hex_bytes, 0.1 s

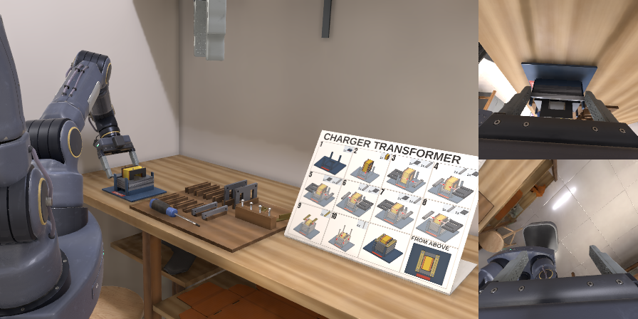R -40 12 615, 0 100 0, 20 0 -98, 110. L -372 435 1506, 40 82 -40, 71 0 71, 96. Base. Camera 493, 1 25 97, 100 -3 0

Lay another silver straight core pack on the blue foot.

8008008008008008000007FB7F98157F08007E82A4800800800
